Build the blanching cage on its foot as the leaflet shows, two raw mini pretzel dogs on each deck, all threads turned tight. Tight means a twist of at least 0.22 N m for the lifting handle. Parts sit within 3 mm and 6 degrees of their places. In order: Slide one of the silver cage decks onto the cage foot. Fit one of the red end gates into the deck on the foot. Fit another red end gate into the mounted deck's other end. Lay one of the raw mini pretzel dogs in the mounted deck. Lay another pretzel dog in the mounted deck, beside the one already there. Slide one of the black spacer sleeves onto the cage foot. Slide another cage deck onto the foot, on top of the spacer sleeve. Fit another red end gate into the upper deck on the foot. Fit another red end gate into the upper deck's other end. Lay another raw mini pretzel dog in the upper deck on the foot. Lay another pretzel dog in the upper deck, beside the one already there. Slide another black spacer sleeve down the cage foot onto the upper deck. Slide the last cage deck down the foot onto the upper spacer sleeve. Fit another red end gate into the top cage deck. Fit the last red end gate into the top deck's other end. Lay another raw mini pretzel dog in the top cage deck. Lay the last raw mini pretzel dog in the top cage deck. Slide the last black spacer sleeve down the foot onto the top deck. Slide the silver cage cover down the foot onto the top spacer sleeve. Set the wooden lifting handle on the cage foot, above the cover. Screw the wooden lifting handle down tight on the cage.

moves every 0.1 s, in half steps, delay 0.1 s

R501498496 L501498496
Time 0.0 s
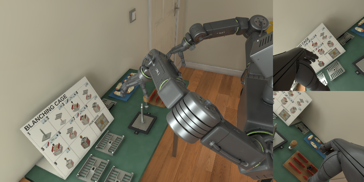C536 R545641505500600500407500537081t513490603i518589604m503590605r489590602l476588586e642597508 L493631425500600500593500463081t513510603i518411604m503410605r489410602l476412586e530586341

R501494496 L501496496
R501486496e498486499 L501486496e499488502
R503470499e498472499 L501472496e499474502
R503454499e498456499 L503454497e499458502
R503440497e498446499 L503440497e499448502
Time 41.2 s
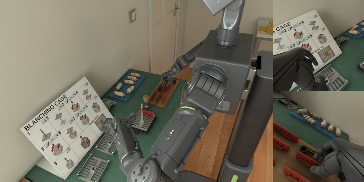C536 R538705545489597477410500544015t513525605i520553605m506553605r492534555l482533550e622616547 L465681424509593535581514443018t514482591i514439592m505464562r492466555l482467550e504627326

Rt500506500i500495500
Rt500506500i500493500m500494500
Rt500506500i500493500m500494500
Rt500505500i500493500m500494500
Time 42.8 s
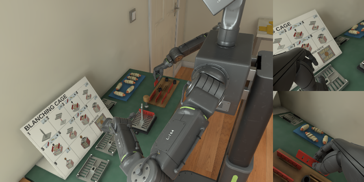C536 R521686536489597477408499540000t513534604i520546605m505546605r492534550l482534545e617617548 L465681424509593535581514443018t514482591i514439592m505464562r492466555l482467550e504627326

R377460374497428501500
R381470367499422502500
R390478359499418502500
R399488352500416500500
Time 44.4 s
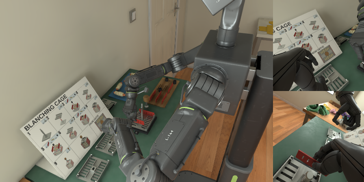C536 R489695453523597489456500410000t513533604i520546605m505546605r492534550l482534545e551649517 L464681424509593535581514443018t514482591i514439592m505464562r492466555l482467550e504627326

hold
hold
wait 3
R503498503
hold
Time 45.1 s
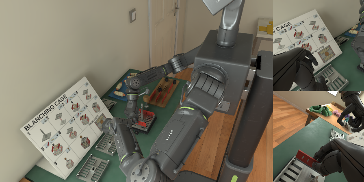C536 R490696452523597489458500409000t513533604i520546605m505545605r492534550l482534545e552649516 L464681424509593535581514443018t514482591i514439592m505464562r492466555l482467550e504627326

hold
hold
R504498501501500498500t500505499l501500501
hold
hold
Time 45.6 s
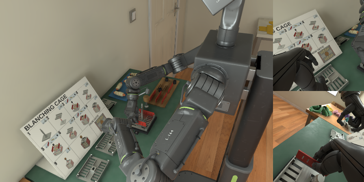C536 R490696452523597489458500409000t512533604i520546605m505545605r492534550l482534546e552649516 L464681424509593535581514443018t514482591i514439592m505464562r492466555l482467550e504627326

hold
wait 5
R506502502493500508500
R508506502487500515500e525510514
R508510502486498517500
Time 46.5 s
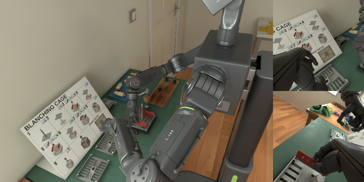C536 R490696452523597489458500409000t512533604i520546605m505546605r492535550l483534546e552649516 L464681424509593535581514443018t514482591i514439592m505464562r492466555l482467550e504627326

R507512504
R504512501
R502512501497500501500
R502514501
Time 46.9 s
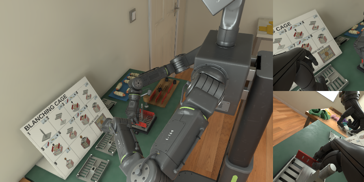C536 R491698453516597484459492409000t512533604i520546605m505546605r492535550l483534546e555651518 L464681424509593535581514443018t514482591i514439592m505464562r492466555l482467550e504627326

R504514501
R504514501
R504514501
hold
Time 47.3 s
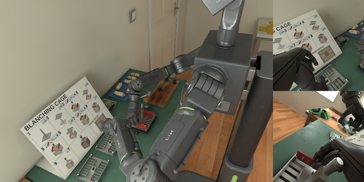C536 R491700452517597483459491409000t512533604i520546605m505545605r492535550l483534546e555652517 L464681424509593535581514443018t514482591i514439592m505464562r492466555l482467550e504627326

R502508501
R502504501
hold
hold
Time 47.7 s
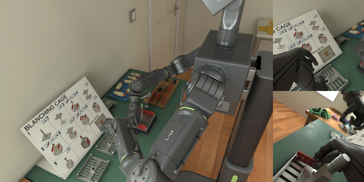C536 R491702452516597483459491409000t513534604i520546605m505545605r492535550l483534546e556652517 L464681424509593535581514443018t514482591i514439592m505464562r492466555l482467550e504627326

R502486501
R502472501
R502456501
R504452501
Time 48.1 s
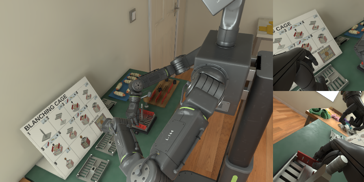C536 R491700452516597483459491409000t512533604i520546605m505545605r492535550l483534546e555652517 L464681424509593535581514443018t514482591i514439592m505464562r492466555l482467550e504627326

R504462501
hold
hold
hold
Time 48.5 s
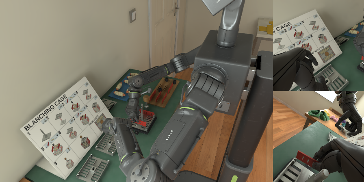C536 R491694452516597483459491409000t512533604i520546605m505546605r492535550l483534546e555650519 L464681424509593535581514443018t514482591i514439592m505464562r492466555l482467550e504627326

hold
R502512501497502491500
R502524501495502484500
R502528501495502484500
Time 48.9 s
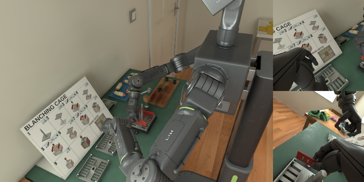C536 R491694452517597483458491410000t512533604i520546605m505546605r492535550l483534546e555650519 L464681424509593535581514443018t514482591i514439592m505464562r492466555l482467550e504627326

R502522501
R502516501
R502514501
R502514501
